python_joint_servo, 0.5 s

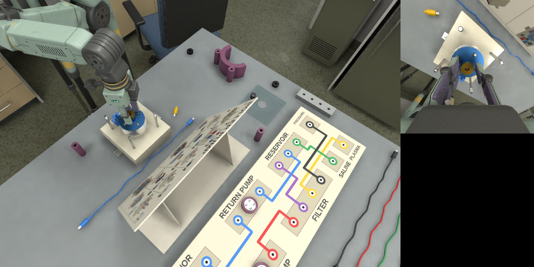R joints 75 117 -79 91 -63 100 163, 681 -206 139, 0 0 -100, 60 -80 0, 35. Torso joints 601. Base. Camera 1098 -389 783, -29 37 -88, 75 66 3
arm.servo_j([1.316, 2.039, -1.374, 1.581, -1.093, 1.740, 2.853])
arm.gripper.move(0.035)
torso.move(0.601)
base.move(0.000, 0.000, 0.000)

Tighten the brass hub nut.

arm.servo_j([1.302, 1.981, -1.322, 1.583, -1.146, 1.792, 2.380])
